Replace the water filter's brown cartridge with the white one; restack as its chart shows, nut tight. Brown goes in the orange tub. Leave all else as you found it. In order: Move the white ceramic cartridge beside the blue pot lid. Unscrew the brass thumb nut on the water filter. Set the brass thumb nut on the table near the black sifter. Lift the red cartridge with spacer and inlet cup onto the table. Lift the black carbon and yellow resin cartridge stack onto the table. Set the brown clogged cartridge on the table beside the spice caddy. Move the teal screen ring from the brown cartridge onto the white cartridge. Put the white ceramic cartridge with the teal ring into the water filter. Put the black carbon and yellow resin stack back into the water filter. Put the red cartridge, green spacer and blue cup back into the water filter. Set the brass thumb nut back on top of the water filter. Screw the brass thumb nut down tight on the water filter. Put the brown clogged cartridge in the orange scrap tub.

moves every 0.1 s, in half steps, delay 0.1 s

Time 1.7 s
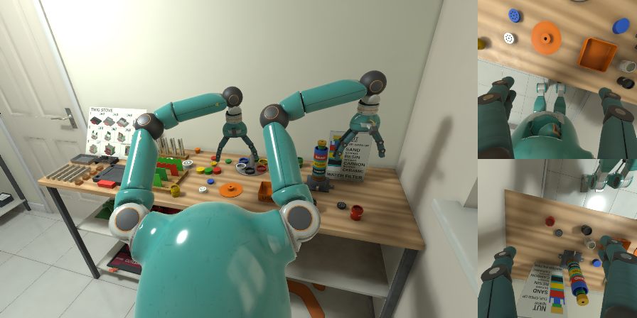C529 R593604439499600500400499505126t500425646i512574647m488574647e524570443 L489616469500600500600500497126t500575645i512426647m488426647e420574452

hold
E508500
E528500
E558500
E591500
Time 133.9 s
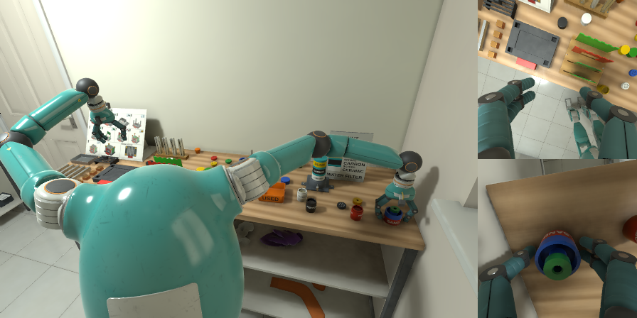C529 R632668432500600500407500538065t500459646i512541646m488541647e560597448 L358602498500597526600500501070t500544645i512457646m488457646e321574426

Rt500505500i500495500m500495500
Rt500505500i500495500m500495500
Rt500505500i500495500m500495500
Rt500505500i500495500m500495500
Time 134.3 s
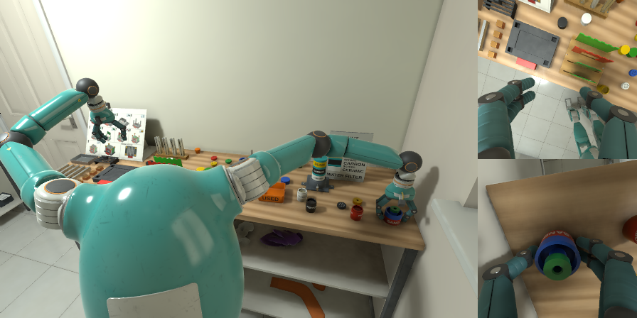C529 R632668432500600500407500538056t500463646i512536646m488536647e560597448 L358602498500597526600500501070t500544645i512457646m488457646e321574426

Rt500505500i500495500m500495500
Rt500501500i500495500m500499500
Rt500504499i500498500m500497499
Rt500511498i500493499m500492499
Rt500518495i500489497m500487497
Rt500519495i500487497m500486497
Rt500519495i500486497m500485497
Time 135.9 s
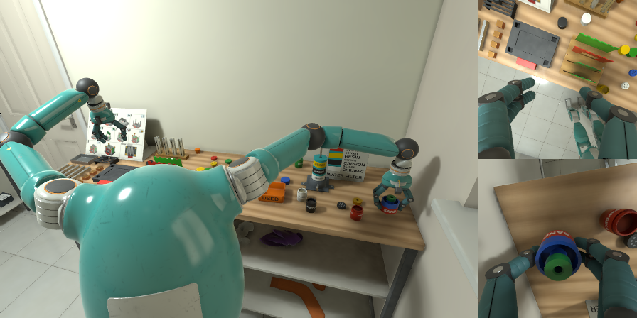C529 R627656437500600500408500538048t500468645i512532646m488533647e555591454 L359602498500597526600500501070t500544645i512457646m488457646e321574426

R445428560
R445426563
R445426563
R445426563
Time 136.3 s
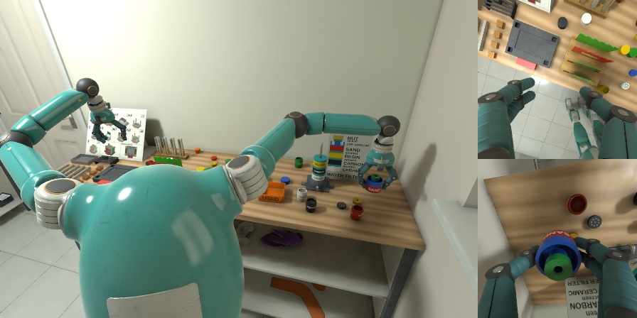C529 R616640450500600500408500538048t500468645i512532646m488533647e543583463 L358602498500597526600500501070t500544645i512457646m488457646e321574427

R445428563
R445428560
R446426562
R443428564e449456508
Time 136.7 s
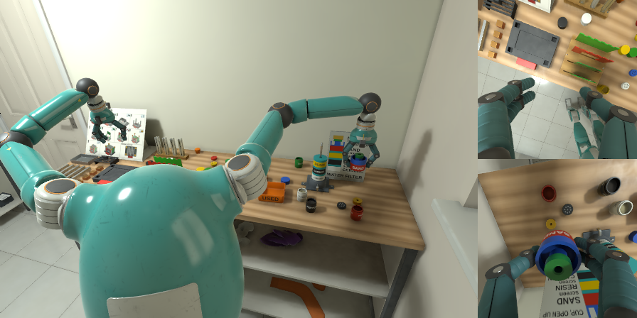C529 R604624463500600500408500538048t500468645i512532646m488533647e530576469 L358602498500597526600500501070t500544645i512457646m488457646e321574427

R441434568e446452505
R436448572e445462506
R435464573e445470506
R441478568e451470501
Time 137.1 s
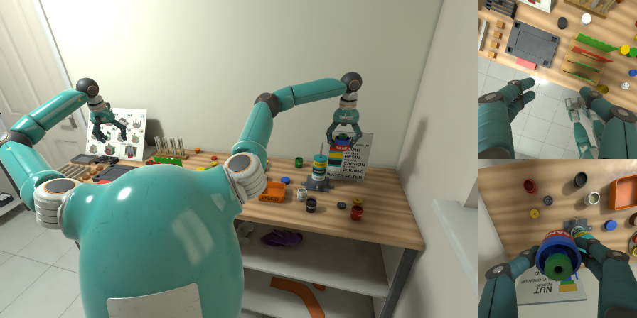C529 R591610477500600500408500538048t500468645i512532646m488533647e519568470 L358603498500597525600500501070t500544645i512457646m488457646e321574426

R448492558e460484503
R460500544500500503500
R473502530
R489500516
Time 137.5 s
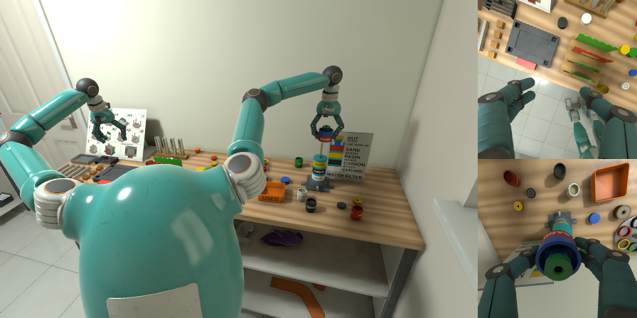C529 R580607490500600500408500538048t500468645i512532646m488533647e510564471 L358602498500597526600500501070t500544645i512457646m488457646e321574426

R496500505
hold
hold
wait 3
R503512498
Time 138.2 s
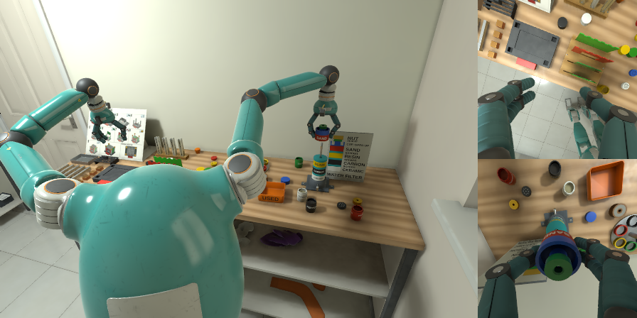C529 R578608492499600500408500538048t500468645i512532646m488533647e509564471 L358602498500597526600500501070t500544645i512457646m488457646e321574426

R505524496
R503526498
R500522500
R500522500
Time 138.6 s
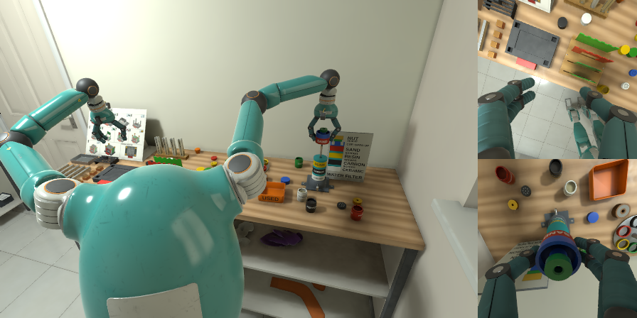C529 R579612491499600500408500538048t500468645i512532646m488533647e509567472 L358602498500597526600500501070t500544645i512457646m488457646e321574426

R500524500
R500526500
R500528500
R500530500
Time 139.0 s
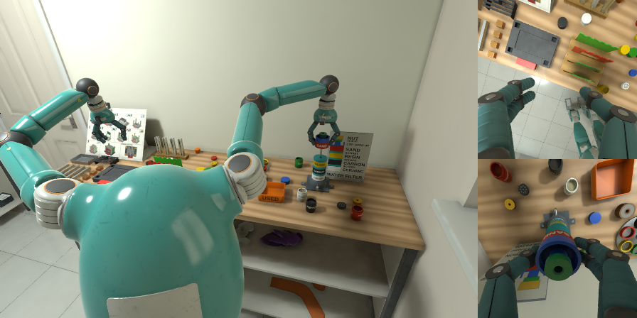C529 R579618491500600500408500538048t500468645i512532646m488533647e508570473 L358602498500597526600500501070t500544645i512457646m488457646e321574426

R500530500
R500528500
R500528500
R500528500
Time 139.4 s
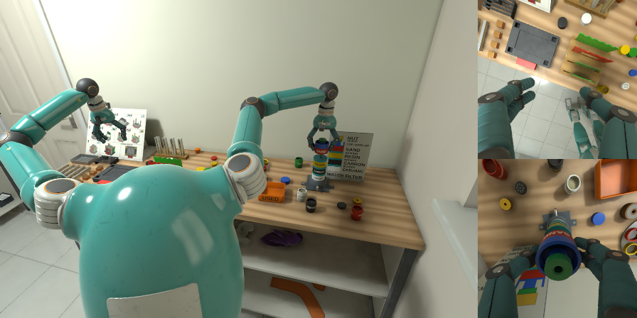C529 R579623492499600500408500538048t500468645i512532646m488533647e508573474 L358602498500597526600500501070t500544645i512457646m488457646e321574426

R502526499502500499500
R500522497
R499516498
R500510500
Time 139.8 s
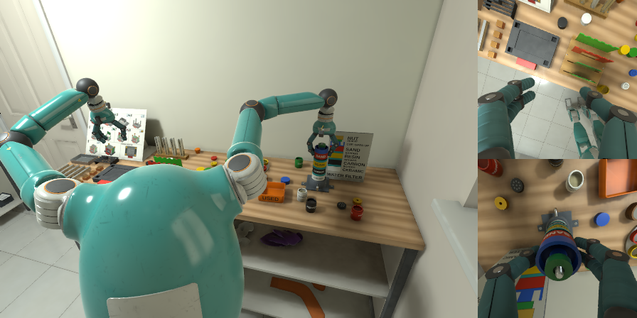C529 R579629491500600501408500538048t500468645i512532646m488533647e507576475 L358602498500597526600500501070t500544645i512457646m488457646e321574426

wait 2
R500500500t500509498i500493499m500492499
Rt500499500i500499500m500499500
Rt500498500i500502500m500502500
Rt500498500i500503500m500503500
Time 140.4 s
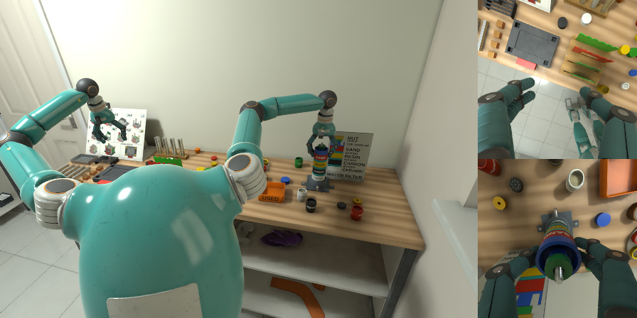C529 R579630491500600501408500538050t500466645i512533646m488533647e507576475 L358602498500597526600500501070t500544645i512457646m488457646e321574426

Rt500497500i500504500m500504500
R500498500t500492500i500508500m500508500
R500488500t500489500i500510500m500510500
R500474500m500508500
R500456500
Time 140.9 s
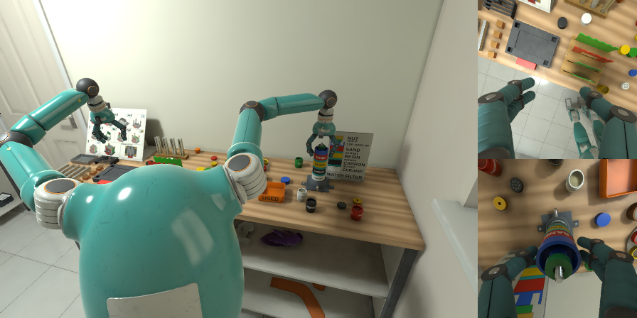C529 R579629491500600501408500538064t500459645i512540647m488541647e507576475 L358602498500597526600500501070t500544645i512457646m488457646e321574426

R500442500
R501440494500494500500
R499448486500486500500
R499468466498466501500
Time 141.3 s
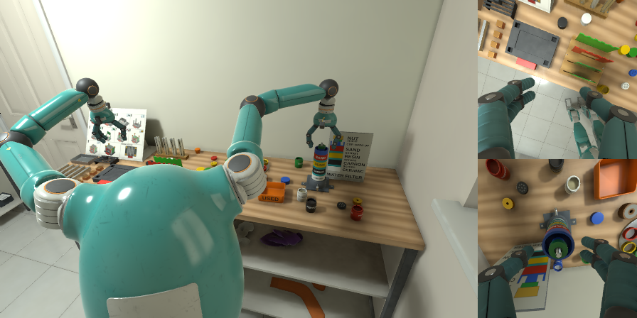C529 R579618491500600501407500537074t500454645i512545646m488545647e508570473 L358602498500597526600500501070t500544645i512457646m488457646e321574426

R502486446499444498500
R508504434499426498500e494472492
R514518435499418498500
R525538449498416501500
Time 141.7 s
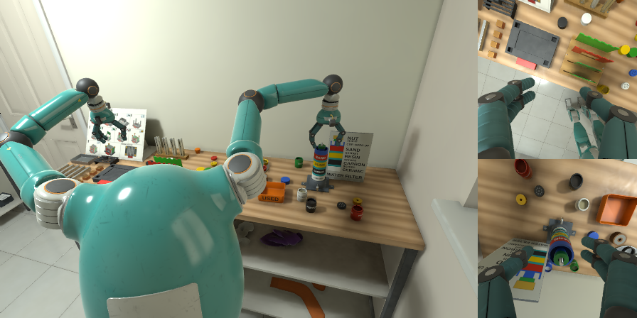C529 R580615479500600501400500492074t500454645i512545646m488545647e507563471 L358603498500597525600500501070t500544645i512457646m488457646e321574427

R537554465498416501500
R547570470499408498500
R552580469499400498500
R553584468499396498500
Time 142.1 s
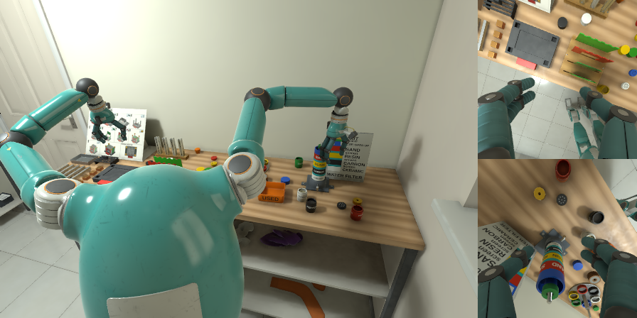C529 R588628471500600500426500433074t500454645i512545646m488545647e516564470 L358602498500597526600500501070t500544645i512457646m488457646e321574427

R553584468499394498500
R552582466499394498500
R552582466500394500500
R551578468502398499500
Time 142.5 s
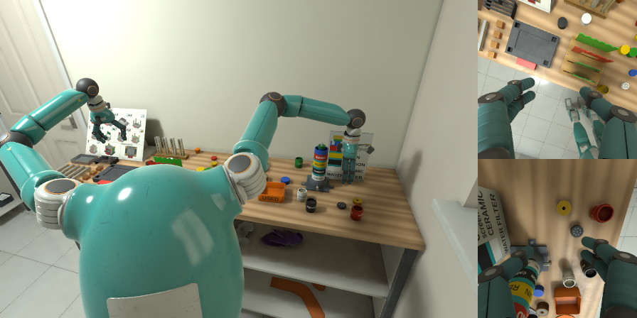C529 R598644465499600499485499401074t500454645i512545646m488545647e526568468 L358602498500597526600500501070t500544645i512457646m488457646e321574426

R549572472500406497500
R536558478500426497500
R525540484499448498500
R511520492500472500500
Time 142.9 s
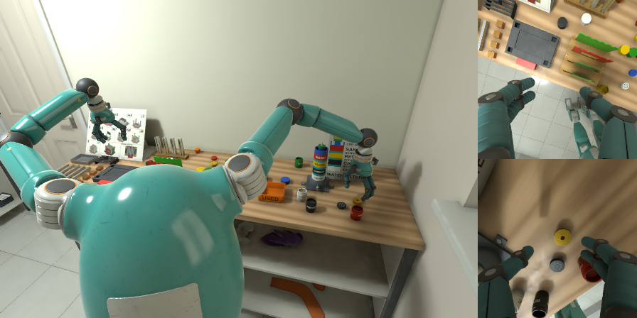C529 R608660459500600500554500416074t500454645i512545646m488545647e541574462 L359602498500597526600500501070t500544645i512457646m488457646e321574426

R503506498
hold
hold
hold
hold
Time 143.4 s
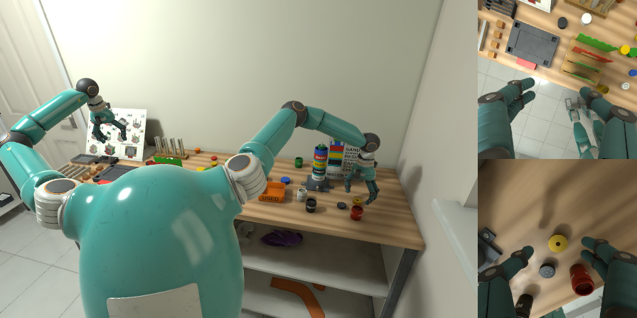C529 R609662458500600500560500420074t500454645i512545646m488545647e542574462 L358602498500597526600500501070t500544645i512457646m488457646e321574426

hold
R500514500t500509500i500491500m500492500
R499528498t500503500i500498500m500498500
R500532497t500509500i500494500m500494500
R500524497t500505500i500495500m500495500
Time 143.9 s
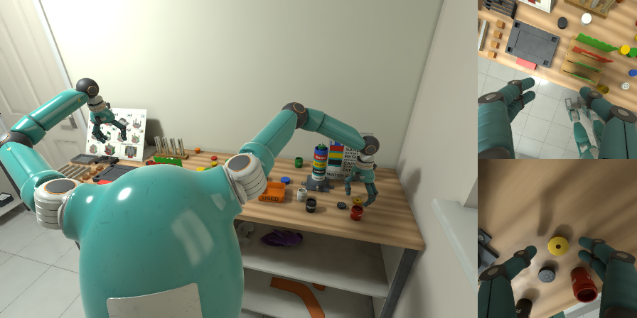C529 R609666458500600500560500420065t500459645i512541646m488541647e543576462 L358602498500597526600500501070t500544645i512457646m488457646e321574427

R500512500
Rt500503500i500495500m500495500
Rt500506499i500496499m500496499
Rt500513498i500491499m500491499
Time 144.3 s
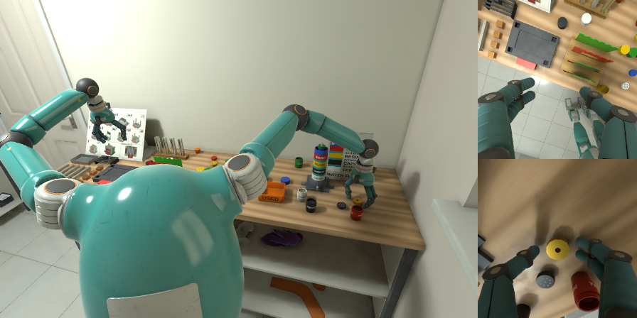C529 R609668458500600500560500420055t500464645i512535647m488536647e543577462 L358602498500597526600500501070t500544645i512457646m488457646e321574427

Rt500503500i500498500m500497500
Rt500497501i500501501m500500501
hold
Rm500502500
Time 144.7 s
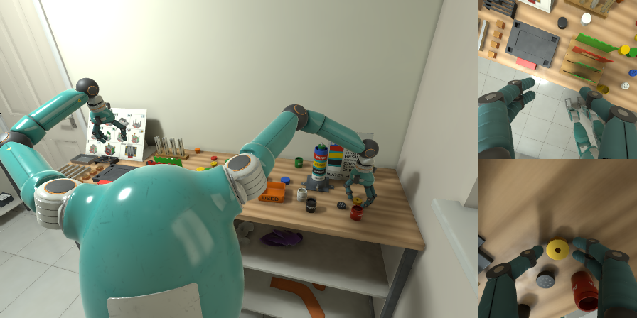C529 R609668458500600500560500420049t500467645i512533647m488533647e543577462 L358602498500597526600500501070t500544645i512457646m488457646e321574427

Rt500498500
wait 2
R500502500t500504500i500495500m500496500
Rt500505500m500495500
R503502500t500505500i500495500m500495500
Rt500505500i500494500m500495500
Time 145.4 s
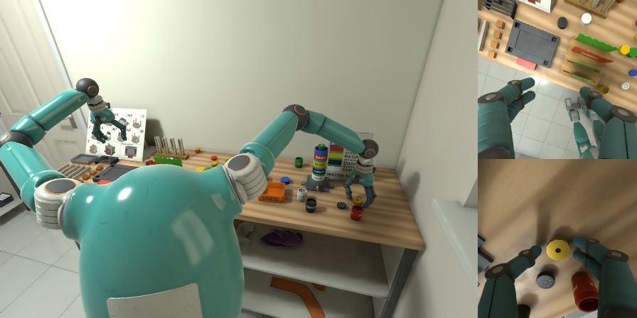C529 R609668458500600500560500420047t500468646i512531647m488531647e543577462 L358602498500597526600500501070t500544645i512457646m488457646e321574427

R500500500t500505500i500494500m500495500
Rt500505500i500494500m500495500
Rt500505500i500494500m500495500
Rt500505500i500494500m500495500
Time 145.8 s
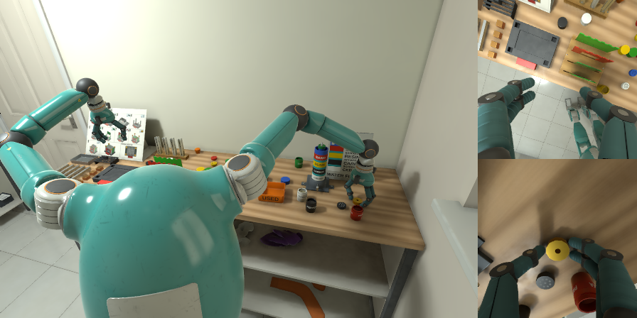C529 R609668458500600500560500420035t500473646i512525647m488526647e543577462 L358602498500597526600500501070t500544645i512457646m488457646e321574427

Rt500505500i500494500m500495500
Rt500500499i500499500m500495500
Rt500504498i500496498m500498499
Rt500510497i500492497m500494498
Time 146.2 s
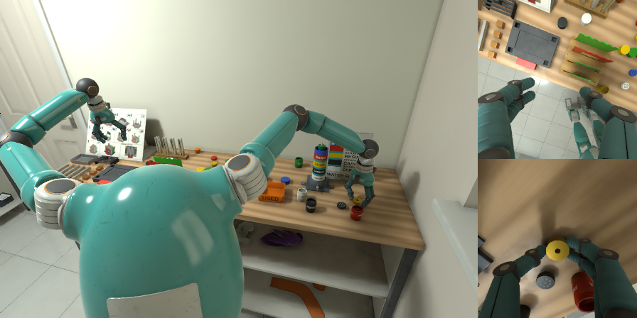C529 R609668458500600500560500420030t500475646i512522647m488522647e543577462 L358602498500597526600500501070t500544645i512457646m488457646e321574427

Rt500516495i500489496m500491497
hold
Rm500491497
Ri500489497m500490497
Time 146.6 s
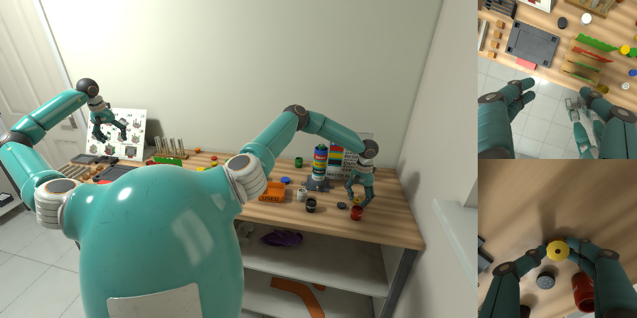C529 R609668458500600500560500420027t500477645i512521647m488521647e543577462 L358602498500597526600500501070t500544645i512457646m488457646e321574427

R500496500
R500480500t500514495i500488496
R496458501
R482438509500494500500
R466426515500486500500t500515495m500489496
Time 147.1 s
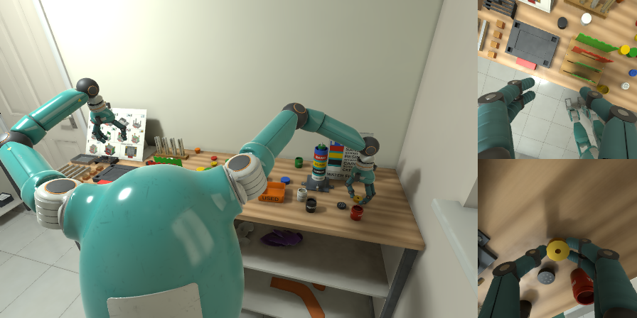C529 R609664458500600500560500420027t500477645i512521647m488521646e542575462 L359602498500597526600500501070t500544645i512457646m488457646e321574427

R457418522500482500500
R451414524498482501500
R448414524498480501500
R448414524500480500500
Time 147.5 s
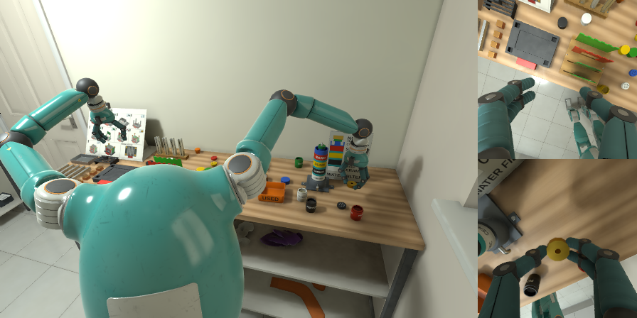C529 R601647462500600500569500427027t500477645i512521647m488521646e531563464 L358602498500597526600500501070t500544645i512457646m488457646e321574427

R449412525500480500500
R449412525498480501500
R449414525498480501500
R449416528500480500500
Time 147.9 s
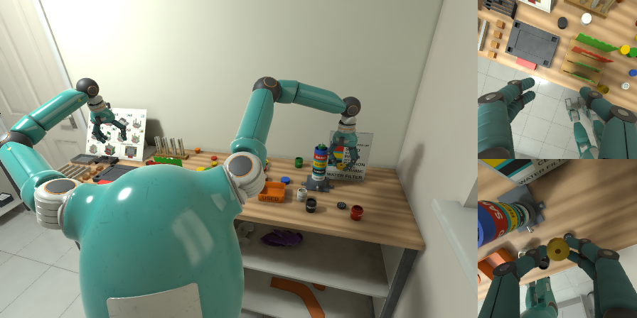C529 R590628467500600500579500439027t500477645i512521647m488521646e518552463 L358602498500597526600500501070t500544645i512457646m488457646e321574427

R450420537500478500500
R456430545498478501500
R469454555498480501500
R481478561501484502500
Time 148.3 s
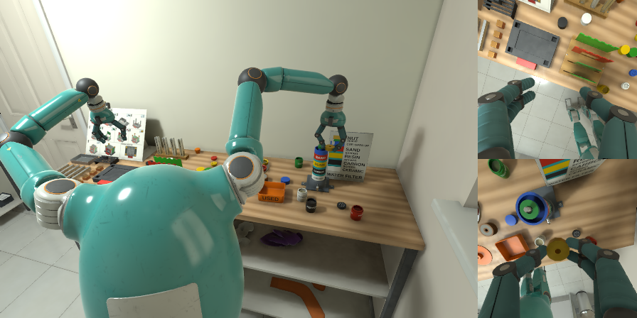C529 R579609476500600500588499453027t500477645i512521647m488521646e506544461 L358602498500597526600500501070t500544645i512457646m488457646e321574427

R490494557501488502500
R494500546500492500500
R496500525500496500500
R499500508
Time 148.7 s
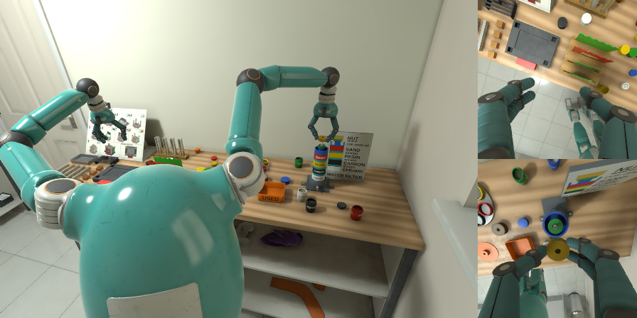C529 R577608487500600499592499461027t500477645i512521647m488521646e506546462 L359602498500597526600500501070t500544645i512457646m488457646e321574427

hold
hold
hold
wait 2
R503504508
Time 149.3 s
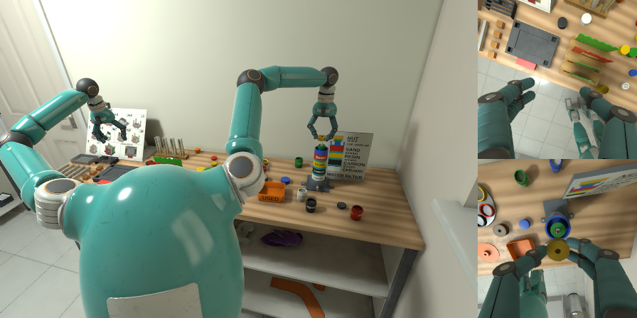C529 R576608487500600500592500461027t500477645i512521647m488521646e507546462 L358602498500597526600500501070t500544645i512457646m488457646e321574427

R508510514
R507512517
R507512517
R507512512
